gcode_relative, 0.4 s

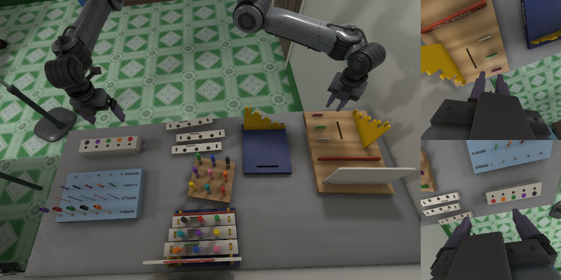R 260 -251 253, 0 0 -100, 0 -100 0, 94. L 214 543 157, 0 -2 -100, -57 -82 1, 26. Base. Camera 684 143 838, -47 -7 -88, 3 99 -10

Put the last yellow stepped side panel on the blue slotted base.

T2 G91 G1 X16.5 Y87.4 Z-9.4 A0.4 B0.2 C21.7 S25.7
